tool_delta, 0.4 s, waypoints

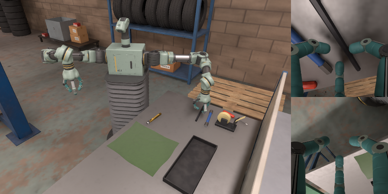R -447 585 1000, 0 100 0, 99 0 -14, 43, tips 0 -30 147, 26 15 146, -26 15 147. L 399 824 1096, 0 100 0, -87 0 49, 38, tips 0 27 133, 23 -13 132, -23 -13 132. Base. Camera 854, -1 54 84, 100 1 0

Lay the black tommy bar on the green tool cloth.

R500500500500500500501t500500500i500501500m500501500 L500501534500500500501t500500500i500500500m500500500 B500500500
